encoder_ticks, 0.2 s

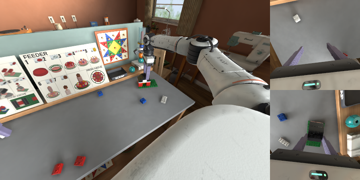R joints 95 49 -104 49 -81 84 -62, 567 -486 90, 0 0 -100, 88 -48 0, 63. L joints 97 46 -90 80 94 -96 28, 536 299 164, 0 0 -100, -12 -99 0, 106. Torso joints 316. Base. Head -37 44. Camera 135 -49 510, 58 -44 -69, -60 -80 0
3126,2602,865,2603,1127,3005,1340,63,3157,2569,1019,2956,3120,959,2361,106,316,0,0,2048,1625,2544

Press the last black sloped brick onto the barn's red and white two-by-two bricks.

3106,2594,865,2587,1131,2990,1332,53,3156,2564,1019,2949,3120,958,2360,106,316,0,0,2048,1625,2544
